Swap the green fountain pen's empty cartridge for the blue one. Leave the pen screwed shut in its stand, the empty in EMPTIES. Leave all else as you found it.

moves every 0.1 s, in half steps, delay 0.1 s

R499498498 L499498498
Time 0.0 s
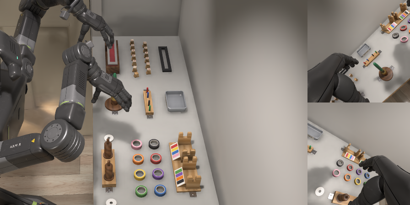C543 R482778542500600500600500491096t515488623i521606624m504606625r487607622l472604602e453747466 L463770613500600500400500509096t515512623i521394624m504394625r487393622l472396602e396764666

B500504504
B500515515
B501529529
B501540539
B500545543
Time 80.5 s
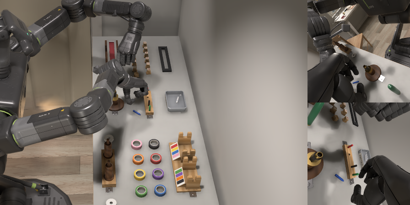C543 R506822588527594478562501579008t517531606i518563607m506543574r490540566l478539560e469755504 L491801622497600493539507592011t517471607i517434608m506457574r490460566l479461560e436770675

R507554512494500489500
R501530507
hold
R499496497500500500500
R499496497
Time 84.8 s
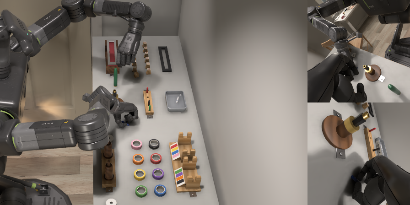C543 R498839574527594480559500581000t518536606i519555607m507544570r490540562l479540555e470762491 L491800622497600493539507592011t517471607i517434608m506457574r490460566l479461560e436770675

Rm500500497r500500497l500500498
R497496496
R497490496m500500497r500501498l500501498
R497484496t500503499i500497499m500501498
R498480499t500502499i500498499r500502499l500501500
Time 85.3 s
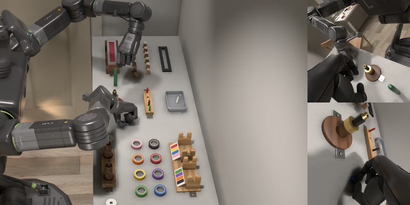C543 R497837574527594479559500581000t517536606i519555607m507544566r490541559l478541553e470761491 L491800622497600493539507592011t517471607i517434608m506457574r490460566l479461560e436770675

R498478499m500500501r500501500
R498478499m500500502r500500501l500500501e492480503
R499480497l501499501e494482499
R499482497
hold
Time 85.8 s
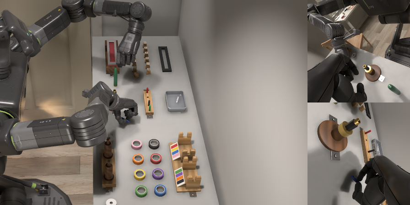C543 R497833574527594479559500581000t517536606i519555608m507544567r490541560l479540554e468757490 L491800622497600493539507592011t517471607i517434608m506457574r490460566l479461560e436770675

R498494499
hold
hold
R497482496 L496498494
R497466496 L494498489
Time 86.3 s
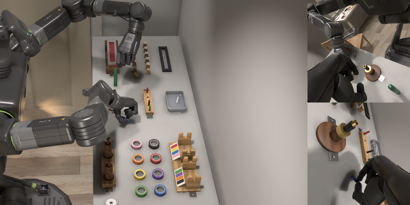C543 R497831574527594479559501581000t517536606i519555608m507544567r490541560l479540554e468756490 L491801622497600493539507592011t517471607i517434608m506457574r490460566l479461560e436770675

R498454499503510504500 L493498486
R499452502507520508500 L493500486
R498456504515530516500 L493500486
R496462505521536521500 L493500486500502500500
R494468508524538520500 L492500483
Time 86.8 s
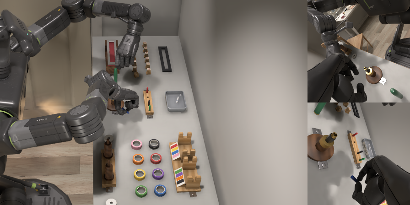C543 R497820575514598485574500567000t517536606i519555608m507544567r490541560l479540554e466752489 L489801619497600494539507592011t517471607i517434608m506457574r490460566l479461560e436770675

R490472511526538519500 L492500483
R490478513529536518500 L492500483
R489484510529536518500 L492500483
R486488511530536516500 L491500481
R486490511532536513500e502508492 L491500481500502500500
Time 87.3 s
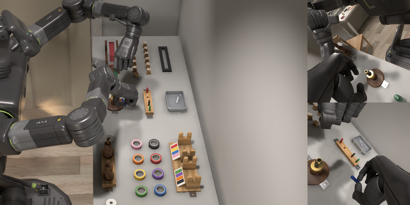C543 R494816579496600508592500539000t517536606i519555608m507544567r490541560l479540554e466754487 L488802615497600494539507592011t517471607i517434608m506457574r490460566l479461560e437770674

R485492513532538511500e501504494 L491500481
R485494513533536509500 L491500482
R485494513535536505500 L491500482
R483496512536536504500 L491502481
R483496512537536502500 L493500481500502500500
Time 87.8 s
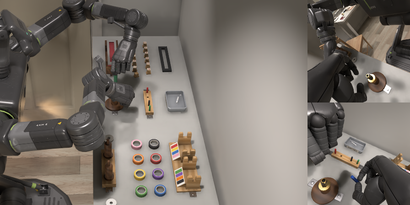C543 R490814585497592540600500507000t517536606i519555608m507544567r490541560l479540554e467756485 L486802610497600494540507591011t517471607i517434608m506457574r490460566l479461560e437770674

R483496512536534499500 L492500483
R481496513537534497500 L492500483
R479496517537534496500 L492500485
R479498517537534493500 L492500485
R478498518537534493500 L493500486
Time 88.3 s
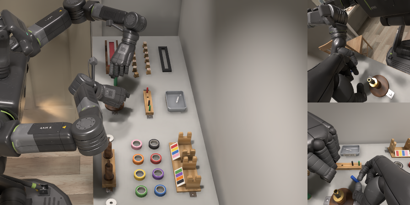C543 R486813590516574565597499477000t517536606i519555608m507544567r490541560l479540554e470764489 L484803607497600494541507591011t517471607i517434608m506457574r490460566l479461560e438770673

R477498520538534489500 L493500486501502498500e502492496
R478498523537532487500 L493500486
R478500527537528482500 L493500486
R478500532537522482500e505536578 L494500489
R487504532532514484500e500518566 L494498489
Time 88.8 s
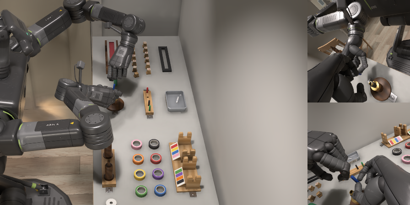C543 R482812597543545578588500452000t517536606i519555608m507544567r490541560l479540554e474774506 L483804604498600494542507591011t517471607i517434608m506457574r490460566l479461560e438770673

R497506530524506487500e497502549 L494498489
R504506524515500492500e494496531 L494496489
R506506516e497502516 L496500489
R503502508500500500500
R500502500 L497500496
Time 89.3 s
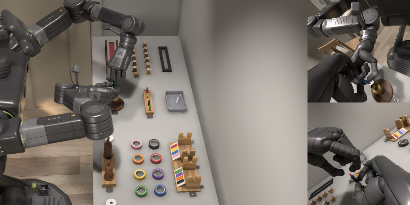C543 R483813603547533582587500450000t517536606i519555608m507544567r490541560l479540554e473775514 L483804602498600494542507591011t517471607i517434608m506457574r490460566l479461560e439769672

hold
R499498497
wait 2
R501502498 L499502497
R504506500 L499506497
R503508499 L499508497
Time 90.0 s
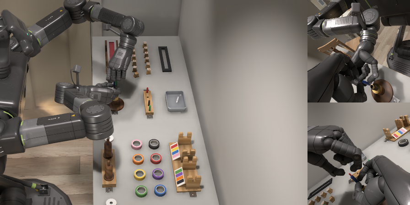C543 R484814603547534581587500450000t517536606i519555608m507544567r490541560l479540554e473775514 L483805602498600494542507591011t517471607i517434608m506457574r490460566l479461560e439770672

R498506499 L498506499
R498506499 L496506498
R498504499 L496506498
R499504497 L499508497
R499502497 L499508497
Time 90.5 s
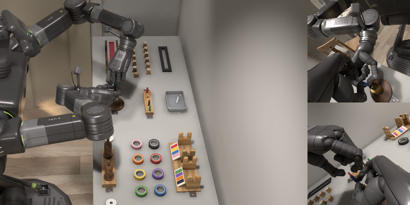C543 R484816604547534582587500450000t517536606i519555608m507544567r490541560l479540554e473776515 L483807602498600494542507591011t517471607i517434608m506457574r490460566l479461560e439771673

R499502497 L499506497
L498504499
L498502499
hold
hold
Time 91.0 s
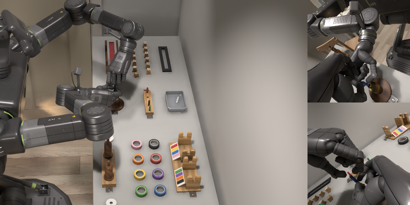C543 R484817604547534582587500450000t517536606i519554607m507544567r490541560l479540554e473777515 L483809602498600494542507591011t517471607i517434608m506457574r490460566l479461560e439772673

L498506499
L498516499
L498520499
L498518499
L498514499
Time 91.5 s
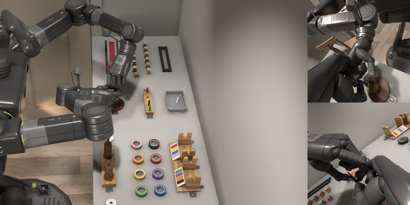C543 R484817604547534582587500450000t517536606i519554607m507544567r490541560l479540554e473777515 L483812602497600494542507591011t517471607i517434608m506457574r490460566l479461560e439774673

L498510499
hold
hold
Lt500497500i500503500
Lt500495500i500505500
hold
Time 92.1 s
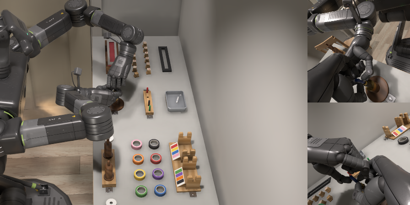C543 R484817604547534582587500450000t517536606i519554607m507544567r490541560l479540554e473777515 L483814602497600494542507591009t517470607i517436608m506457574r490460566l479461560e439775674

Li501505500
Li501505500
Lt500499500i501505500
Lt500498500i500505500
Lt500497500i500505500
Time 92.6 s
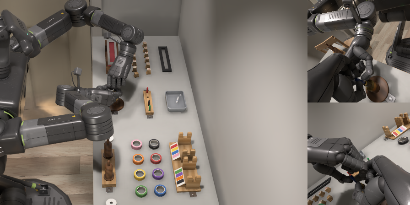C543 R484817604547534582587500450000t517536606i519555607m507544567r490541560l479540554e473777515 L483814602498600494542507591001t517466607i519443608m506457574r490460566l479461560e439775674

Lt500501500i500505500
Lt500500498i500502498m500500499l500500499
Lt501497497i501503496m500500497r500500497l500500498
Li501502497l501500497
Lt501495498i501504498m500500497r500500497
